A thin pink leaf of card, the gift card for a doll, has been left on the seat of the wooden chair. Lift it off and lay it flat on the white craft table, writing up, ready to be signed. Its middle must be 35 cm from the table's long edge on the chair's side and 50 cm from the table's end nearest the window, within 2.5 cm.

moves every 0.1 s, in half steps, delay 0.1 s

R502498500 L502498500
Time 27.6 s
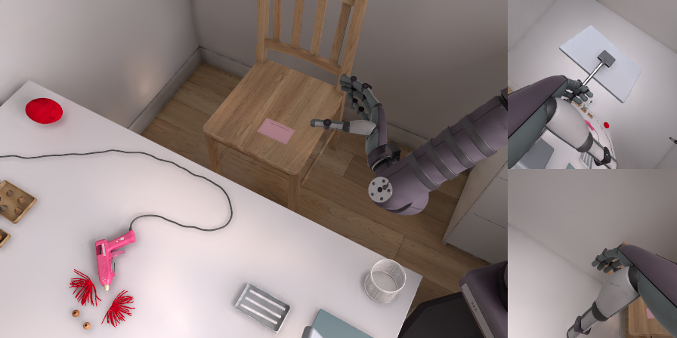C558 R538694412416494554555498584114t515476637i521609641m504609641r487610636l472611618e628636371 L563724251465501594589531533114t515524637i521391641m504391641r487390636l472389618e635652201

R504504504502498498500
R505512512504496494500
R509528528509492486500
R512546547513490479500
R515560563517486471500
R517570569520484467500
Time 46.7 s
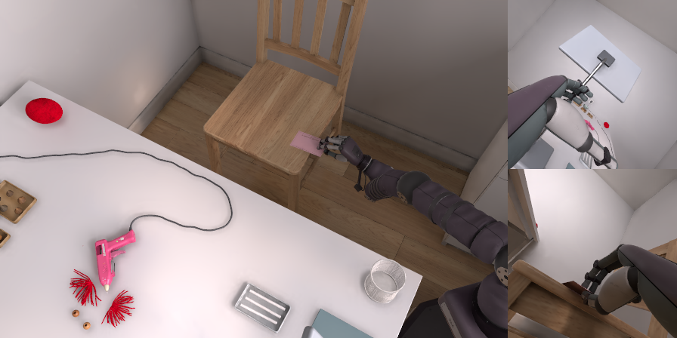C558 R552859494419535548470406518000t515533639i523545641m506545640r491532566l478532560e605789414 L563724251465501594589531533114t515524637i521391641m504391641r487390636l472389618e671676214

R480388507495490488500i499496498m500496498l500501497
R467374512491486482500r500501497l500501497
R459366514489482475500r500501497l500501497
R455360516487480473500
R455362516487480471500r500501497l500501497
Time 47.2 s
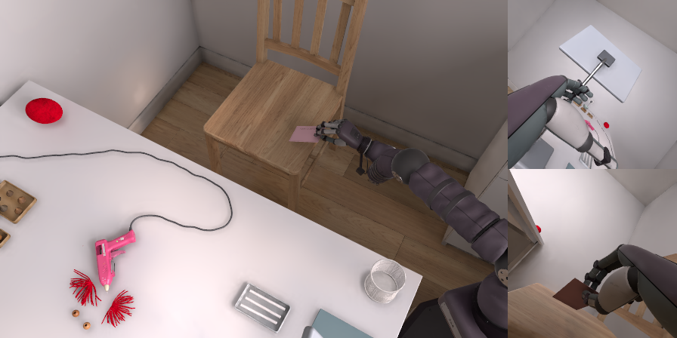C558 R546836495420546539458411519000t515533639i523545640m506545640r491534561l478534555e596760415 L563724251465501594589531533114t515524637i521391641m504391641r487390636l472389618e671676214

R455366516489480473500
R459378514489482475500
R467402510491486480500r500502499l499501499
R480432507495492486500
R490462504
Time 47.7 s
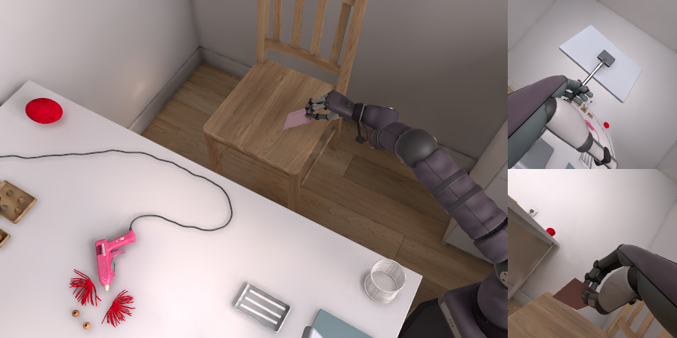C558 R537812498426563524440422520000t515533639i523545640m506545640r491536558l477535552e595739412 L563724251465501594589531533114t515524637i521391641m504391641r487390636l472389618e671676214

R496484500500498498500
hold
hold
hold
R500482494500498500500
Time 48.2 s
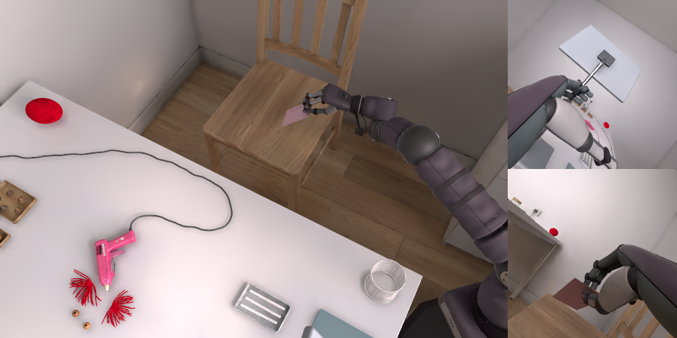C558 R536809498427564523438423519000t515533639i523545640m506545640r491536558l477535552e595738411 L563724251465501594589531533114t515524637i521391641m504391641r487390636l472389618e671676214

R496464490500494500500
R491428480500490498500
R485402471498486498500e499434476
R482378465498482496500
R478370461498480496500
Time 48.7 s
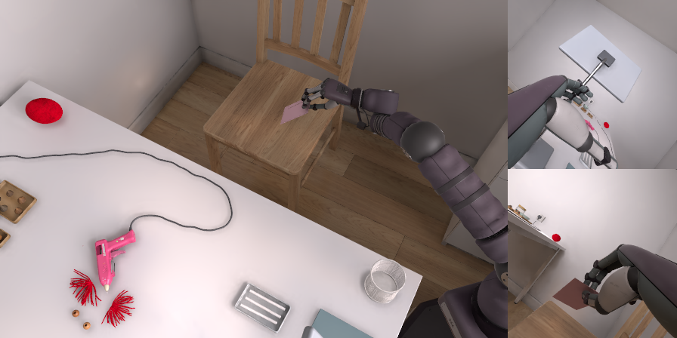C558 R534795493426565517436424515000t515533639i523545640m506545640r491536558l477535552e595727408 L563724251465501594589531533114t515524637i521391641m504391641r487390636l472389618e671675214

R480366459500480496500
R478366457500480496500
R474368449500480496500
R469374440498478496500
R463386428498478498500
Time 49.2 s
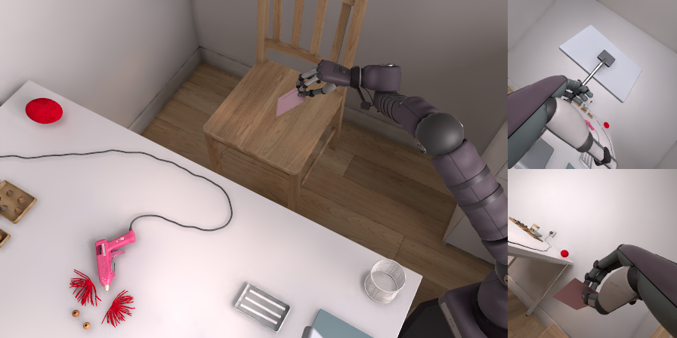C558 R528768483427568506432427505000t515533639i523545640m506545640r491536558l477535552e599710400 L563724251465501594589531533114t515524637i521391641m504391641r487390636l472389618e671675214

R456400416498478498500
R449420401500480500500
R445438391500480500500
R442460383500482500500
R438476379500482500500
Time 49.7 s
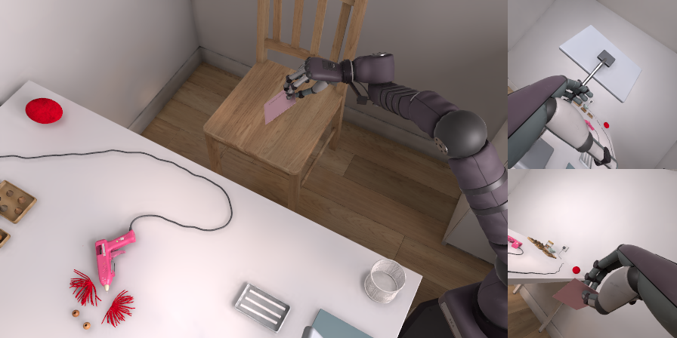C558 R517752462427569495432427496000t515533639i523545640m506545640r491536558l477535552e603696390 L563724251465501594589531533114t515524637i521391641m504391641r487390636l472389618e671675214

R438492377500484500500
R438504375498486502500e502472458
R438510375498488502500
R436512375498488502500
R438512377500488502500
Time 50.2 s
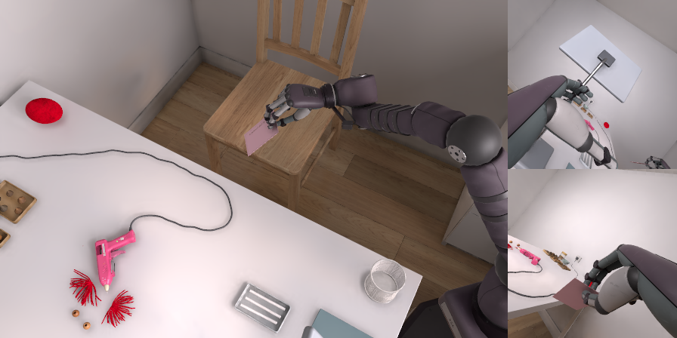C558 R504753436428568488433427489000t515533639i523545640m506545640r491536558l477535552e605690381 L563724251465501594589531533114t515524637i521391641m504391641r487390636l472389618e671676214

R438512377500488502500
R438512377500486502500
R438512377500486502500
R438514377500488502500
R438512375500488502500
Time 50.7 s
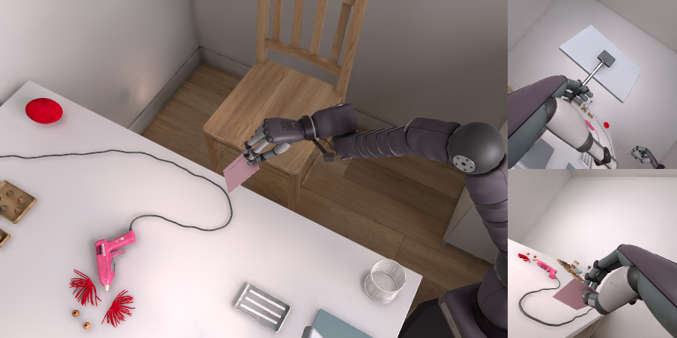C558 R490756410428567481435426483000t515533639i523545640m506545640r491536558l477535552e603688376 L563724251465501594589531533114t515524637i521391641m504391641r487390636l472389618e671676214

R438512375500488502500
R438514377500488502500t500507498m500497499
R438514377500488502500
R438512377500488502500
R438512377500488502500
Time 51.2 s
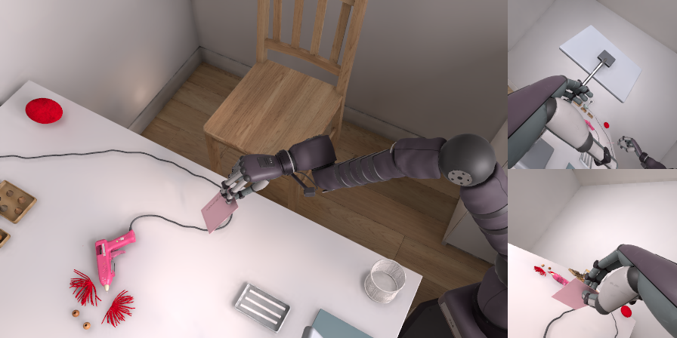C558 R476759383430566474438425478000t515533639i523544640m506545641r491536558l477535552e596690369 L563724251465501594589531533114t515524637i521391641m504391641r487390636l472389618e671675214

R436512377500488502500
R436512377500488502500e452524454
R438512377500488502500
R438512377500488502500
R438514379498488502500
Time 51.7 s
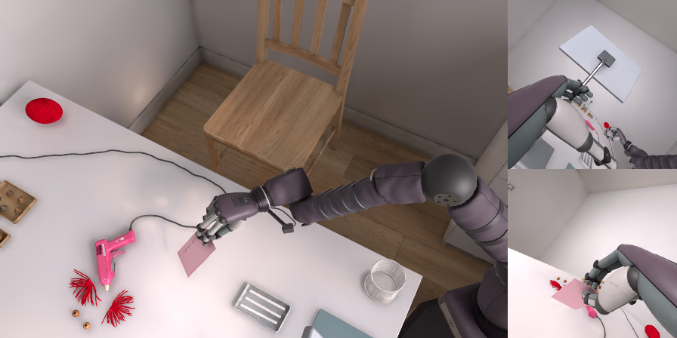C558 R463762357432566468441424472000t515533639i523544640m506545641r491536558l477535552e587694360 L563724251465501594589531533114t515524637i521391641m504391641r487390636l472389618e671676214

R442518381498488502500
R447526393500490504500
R466538424500492504500
R484550457500496502500
R501552486
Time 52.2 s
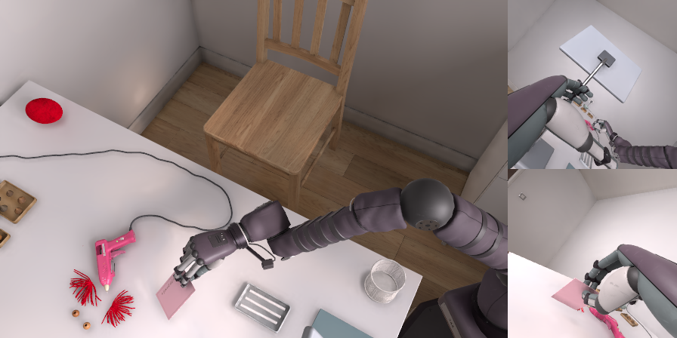C558 R453769337433564463444423469000t515533639i523544640m506545641r491536558l477535552e578702353 L563724251465501594589531533114t515524637i521391641m504391641r487390636l472389618e671676214

R508546500
R512532505
R510518504
hold
hold
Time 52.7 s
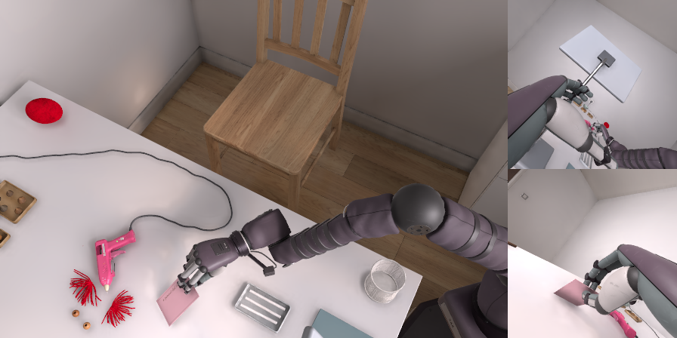C558 R454776337433564463444423469000t515533639i523544640m506545641r491536558l477535552e576705353 L563724251465501594589531533114t515524637i521391641m504391641r487390636l472389618e671676214

hold
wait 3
R504498502
Rm500496498
hold
hold
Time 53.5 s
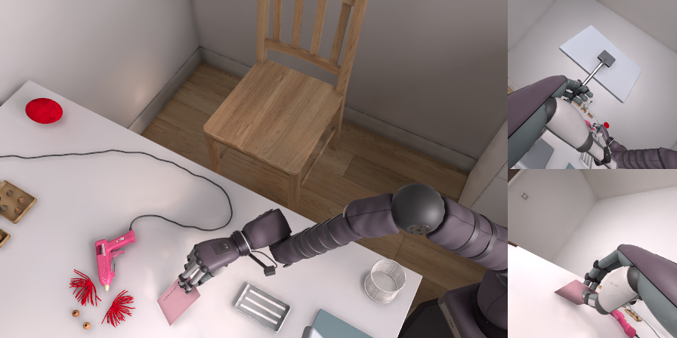C558 R455776338433564463444423469000t515533639i523544640m507545641r491536558l477535552e576705353 L563724251465501594589531533114t515524637i521391641m504391641r487390636l472389618e671676214

hold
R502500500t500503500i500498500m500498499
R504504502502500498500t499500500i500499500m499500500
R508512504504500492500t500498500i500502500m500502500
R514518507507500488500t500496500i500505500m500505500
R516526507509500484500t501492499i500514500m500513499r500499503l500499503
R516530507509500482500t501493500i500512500m500511500r500497507l501497506
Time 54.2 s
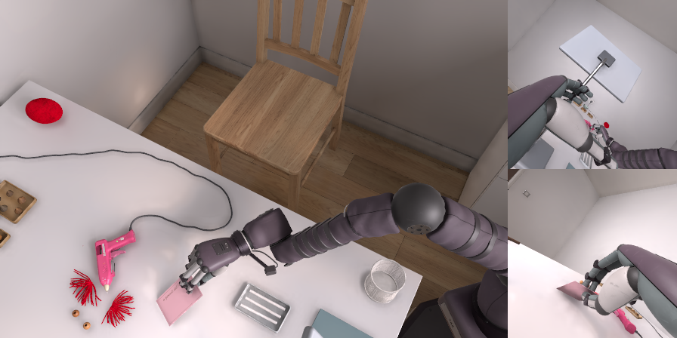C558 R456779338436568464440427467004t514529640i524548641m507549640r491536558l477535552e577704353 L563724251465501594589531533114t515524637i521391641m504391641r487390636l472389618e671676214

R514532507511500483500t500498500i500507500m500507500r500496508l501497507
R512530505509500484500r500498508l501498507
R514524507509500486500t500502500r500499505e498498492
R518518509506500490500r500500503l500500503
R525510513
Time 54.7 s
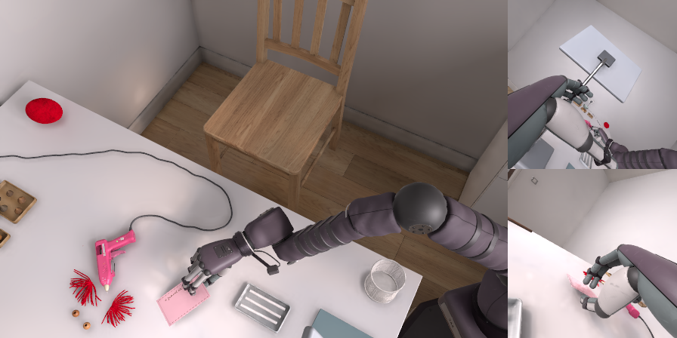C558 R459786340444577469432437462017t515526639i524557641m507558640r491532569l478532561e577703352 L563724251465501594589531533114t515524637i521391641m504391641r487390636l472389618e671675214

R531502516r500500501
R535488520500500498500
R537474520
R537460520
R535456518
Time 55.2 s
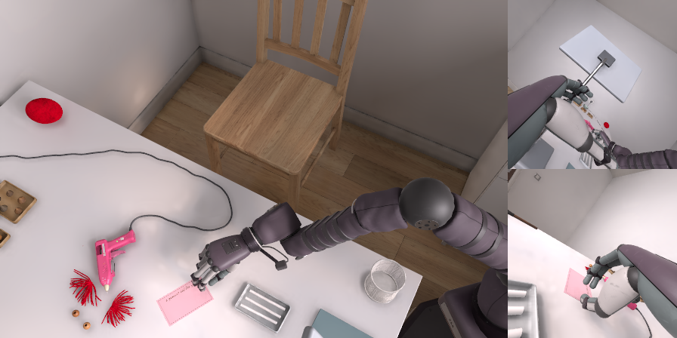C558 R465785344446579470431438462017t515526639i524557641m507558640r491532570l478532562e582698355 L563724251465501594589531533114t515524637i521391641m504391641r487390636l472389618e671675214

R527462515
R519472511
R512482505
hold
hold
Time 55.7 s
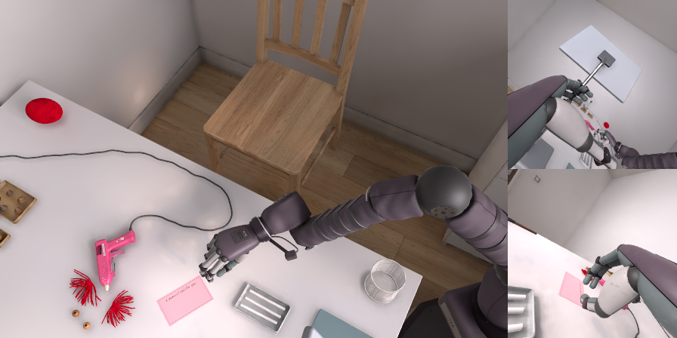C558 R470779346446579470431439462017t515526639i524557641m507558640r491532570l478532562e586694357 L563724251465501594589531533114t515524637i521391641m504391641r487390636l472389618e671675214

hold
hold
R506488504t500488500i500513500m500512500
R514478507t500476500i500524500m500524500
R527456515500500502500t501470501i500532500m500528501
R539438520t501468501i500536500m500532501
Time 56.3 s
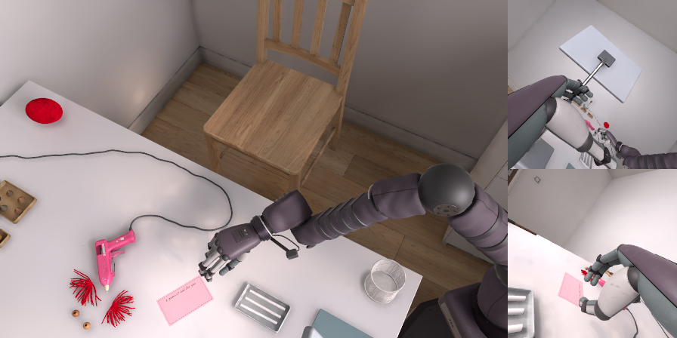C558 R471777347446579470431439462050t515510640i524575641m507575641r491532570l478532562e589692358 L563724251465501594589531533114t515524637i521391641m504391641r487390636l472389618e671675214

R549422526498500504500t500473498i500528500m500530500
R553416529t500482497i500518499
R553418529498500504500t500491497
R549422526
R539438520t500498499
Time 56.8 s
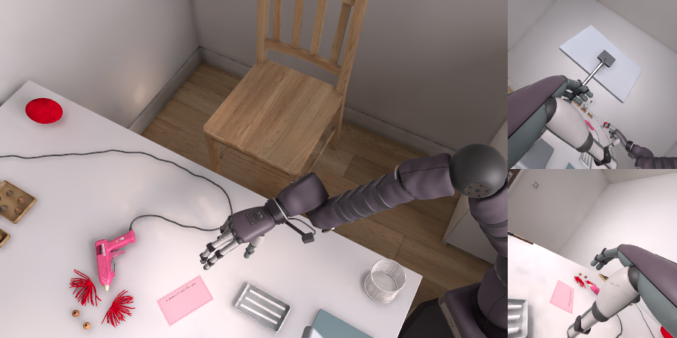C558 R481761352444577470433436463114t516477638i524609640m507609641r491532570l478532562e604683364 L563724251465501594589531533114t515524637i521391641m504391641r487390636l472389618e671675214

R529454515
R518474509498498500500
hold
hold
hold
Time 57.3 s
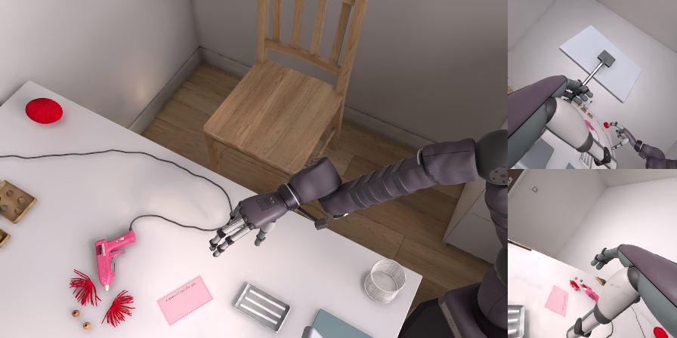C558 R485753355444577468433436463114t516475637i524609640m507610641r491532570l478532562e610681367 L563724251465501594589531533114t515524637i521391641m504391641r487390636l472389618e671675214

hold
hold
hold
hold
hold
